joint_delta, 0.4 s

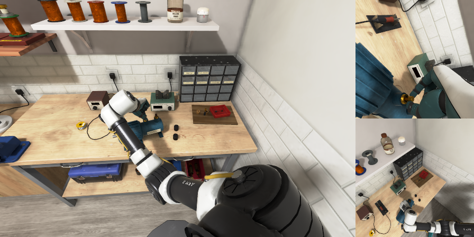R joints 36 1 84 -35 -90 11, 557 -350 962, -18 -37 -91, 87 -49 2, 1, tips 15 35 124, 16 57 125, 7 44 66, -10 42 58, -22 41 53. Torso joints 358. Base. Head -46 42. Camera 65 -63 1465, 50 -53 -68, -72 -70 2

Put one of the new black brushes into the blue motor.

R500500500500500500510t500492500i500508500m500500501r500500501l500500501 B500500500
